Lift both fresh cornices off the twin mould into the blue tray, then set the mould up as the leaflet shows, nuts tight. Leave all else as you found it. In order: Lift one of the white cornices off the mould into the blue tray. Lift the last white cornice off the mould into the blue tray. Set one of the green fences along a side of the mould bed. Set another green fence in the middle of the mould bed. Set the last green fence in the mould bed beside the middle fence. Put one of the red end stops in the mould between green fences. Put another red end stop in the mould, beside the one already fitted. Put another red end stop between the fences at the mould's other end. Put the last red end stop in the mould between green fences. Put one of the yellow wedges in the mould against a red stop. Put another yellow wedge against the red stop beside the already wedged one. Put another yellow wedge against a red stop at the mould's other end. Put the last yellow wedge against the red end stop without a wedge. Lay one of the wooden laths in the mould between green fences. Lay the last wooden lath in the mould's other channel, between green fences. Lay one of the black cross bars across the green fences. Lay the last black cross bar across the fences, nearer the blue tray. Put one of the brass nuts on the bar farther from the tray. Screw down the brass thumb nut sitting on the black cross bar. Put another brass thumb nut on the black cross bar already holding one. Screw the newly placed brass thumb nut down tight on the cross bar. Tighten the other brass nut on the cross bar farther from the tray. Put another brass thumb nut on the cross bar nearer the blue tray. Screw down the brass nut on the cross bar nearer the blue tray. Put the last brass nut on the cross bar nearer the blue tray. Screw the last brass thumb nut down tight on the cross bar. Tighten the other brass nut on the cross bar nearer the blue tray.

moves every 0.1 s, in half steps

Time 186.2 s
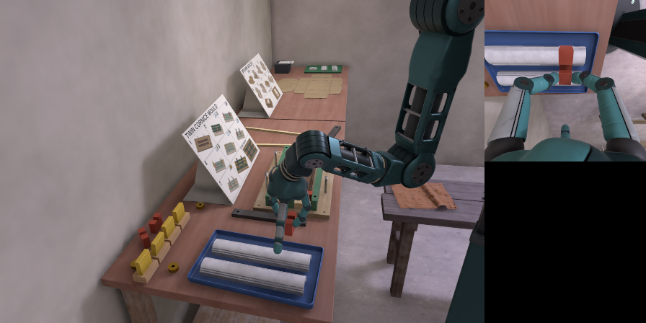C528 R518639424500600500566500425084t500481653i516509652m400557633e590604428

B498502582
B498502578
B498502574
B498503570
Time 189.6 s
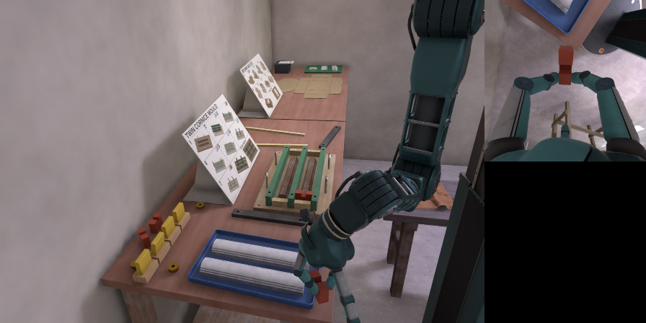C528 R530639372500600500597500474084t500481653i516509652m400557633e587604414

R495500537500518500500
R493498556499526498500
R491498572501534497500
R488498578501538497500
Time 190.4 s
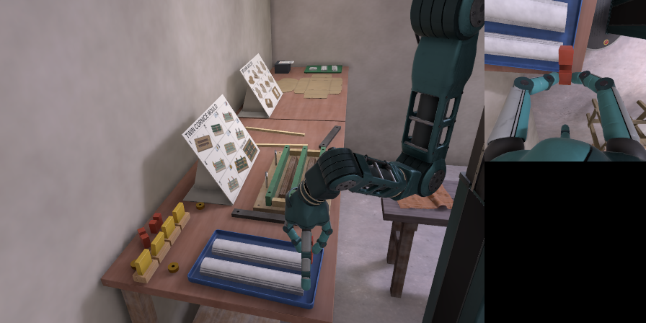C528 R526639401502600498573497432084t500481653i516509652m400557633e592605419

R489500582503540497500
R488502580503540497500
R487502581504540498500
R489502582504540498500
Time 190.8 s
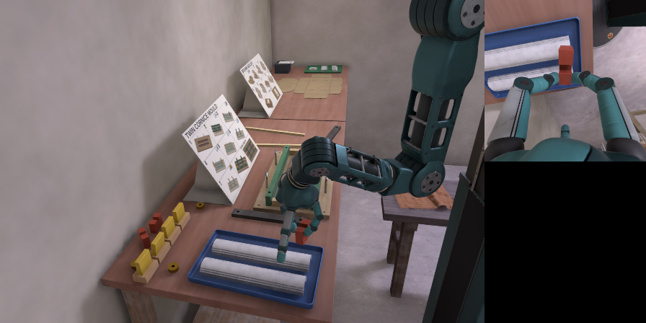C528 R524639418504600498550496414084t500481653i516509652m400557633e591605419

R489502582501540497500
R488504580501538497500
R487504581504538498500
R487504583505540497500
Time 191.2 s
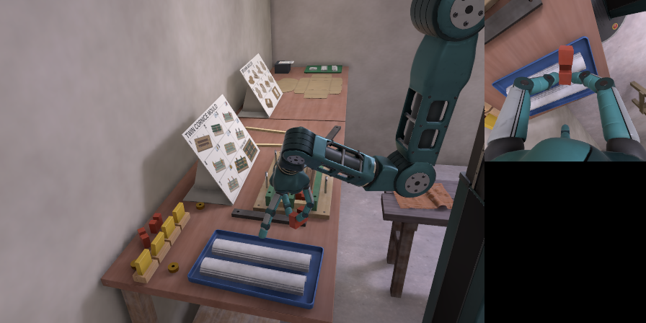C528 R521640435505600498524496403084t500481653i516509652m400557633e586604419

R489504582504540498500
R489506582503540497500
R488508580503540497500
R488508580503540497500
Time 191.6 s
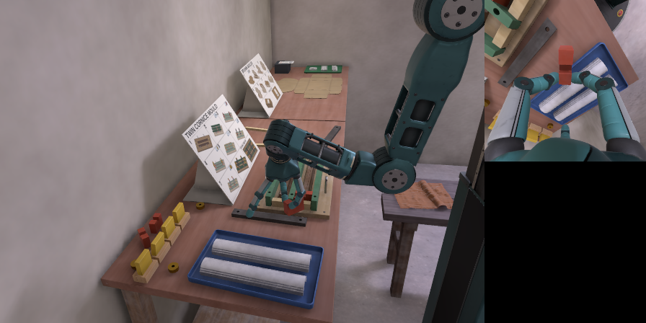C528 R519642452507600497495497400084t500481653i516509652m400557633e577603422

R489506582505538497500
R489506582505538497500
R489508582504540498500
R489510582503540497500
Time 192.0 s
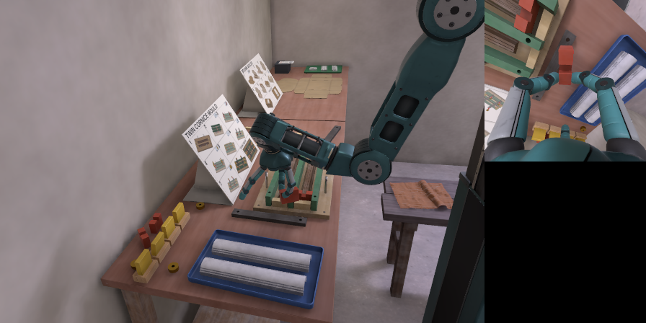C528 R517643469508600497467499406084t500481653i516509652m400557633e568601428

R488510580505540496500
R487510581505540497500
R488510580505540497500
R488510580504538498500
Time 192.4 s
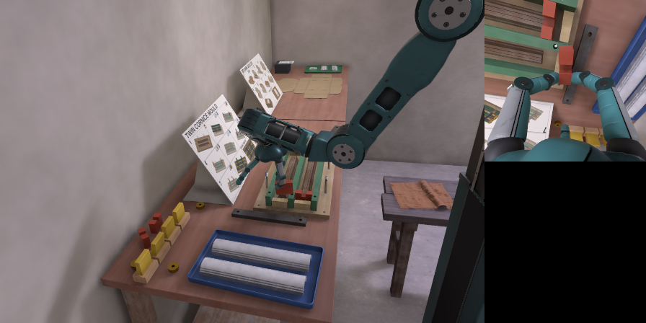C528 R515646484509600497444503417084t500481653i516509652m400557633e557595439

R491512570504532498500
R493516556504526498500
R495514533502518499500
R499508516
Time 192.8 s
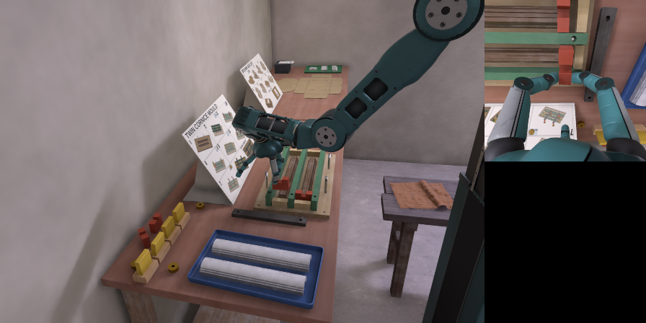C528 R513649496510599496429505430084t500481653i516509652m400557633e550588448

R500504504502502499500
hold
hold
hold
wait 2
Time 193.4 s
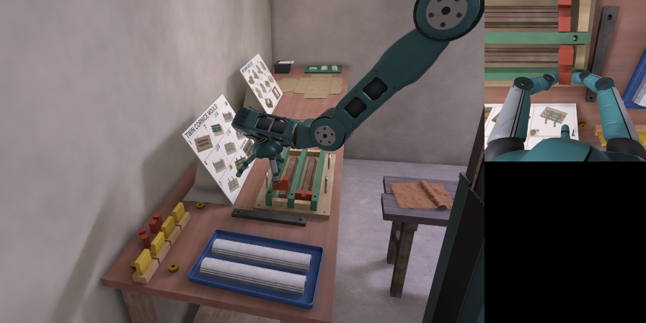C528 R513649496510599497429505430084t500481653i516509652m400557633e549587448

R499500498499498498500
R499504498500496496500
R499506498502494495500
R499506498
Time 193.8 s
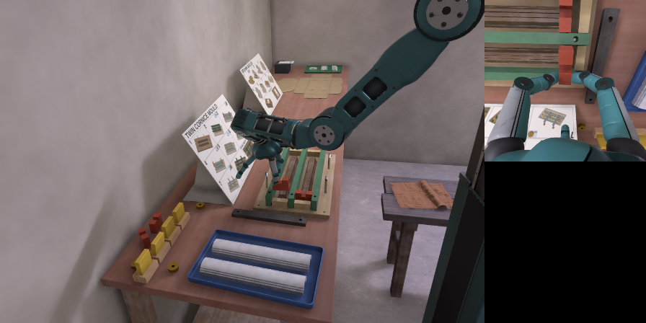C528 R513650496513599498430507429084t500481653i516509652m400557633e548587448

R497506499502496499500
R498508501
R498508501
R500506500501502502500
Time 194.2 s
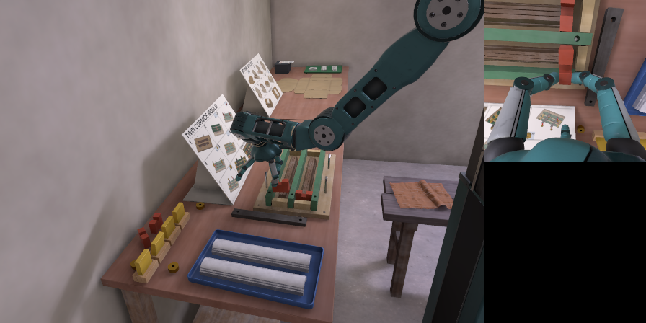C528 R513651496513599499432508427084t500481653i516509652m400557633e548587448

R502504499501500506500
R504506498502500510500
R505510497503500512500
R507514497502500510500
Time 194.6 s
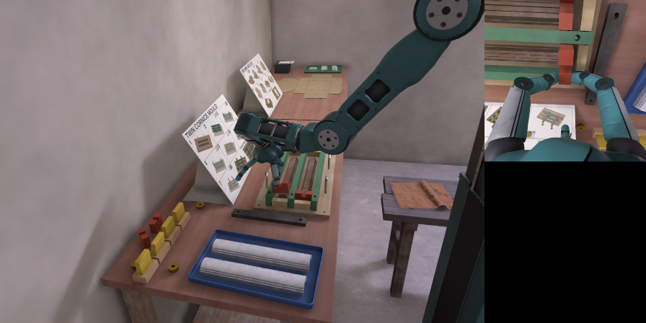C528 R513652496509600500431506428085t500481653i516509652m400557633e551590446

R506518499502500508500
R503524501
R501528502501500502500
R501524502
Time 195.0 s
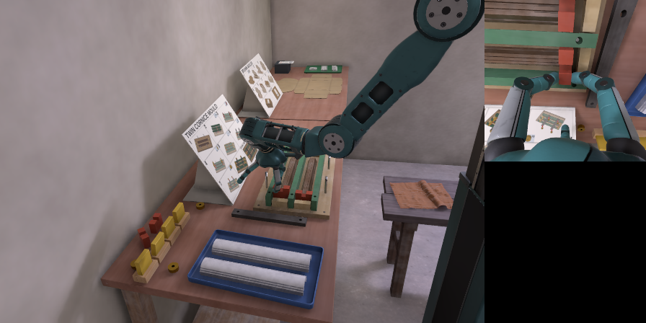C528 R514657496504600501431503428084t500481653i516509652m400557633e554591445

R501518502
R501512502
hold
hold
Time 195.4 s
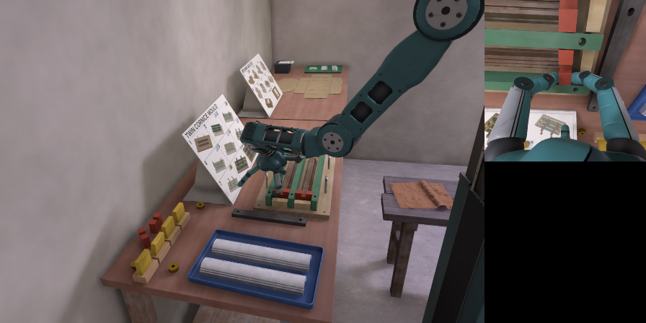C528 R514660496504600501431503428084t500481653i516509652m400557633e553591446

R500500500
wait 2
Rt500487499i509505499
Rt500487498i508505498
Rt500489497
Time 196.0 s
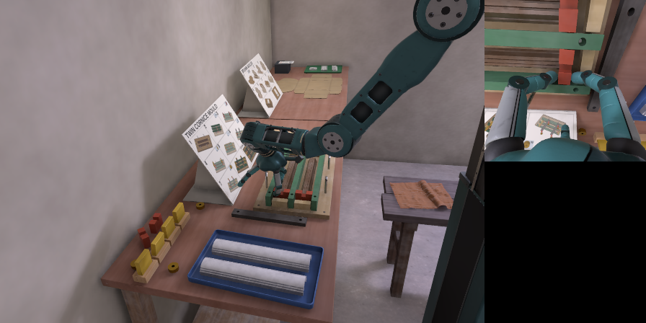C528 R514660496504600501431503428089t500476652i517510651m400557633e553591446

Rt500496500i506503501
Rt500503502i501501502
Rt500505502i499500502
Rt500505501
